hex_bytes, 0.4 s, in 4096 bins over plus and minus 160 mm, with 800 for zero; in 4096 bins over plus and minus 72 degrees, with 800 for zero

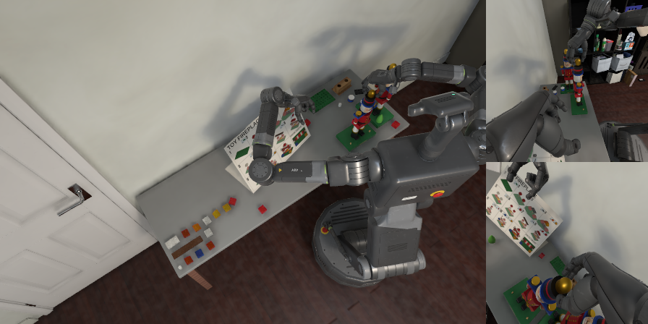R 460 1313 985, 0 100 1, -83 0 56, 36, tips 15 21 124, 24 72 126, 6 72 125, -10 40 63, -21 39 57. L 172 1304 870, 38 86 -33, -66 0 -75, 39, tips 15 -9 124, 15 -84 125, 6 -43 74, -10 -40 66, -22 -39 60. Base. Camera 1684, -7 89 45, 100 8 0

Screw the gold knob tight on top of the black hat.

80B8067FB804807363A178008008008008008008008008008017FF81D8067F680D7FC8037FF80080080097A800800800800800800800800800800800800800800800800800800
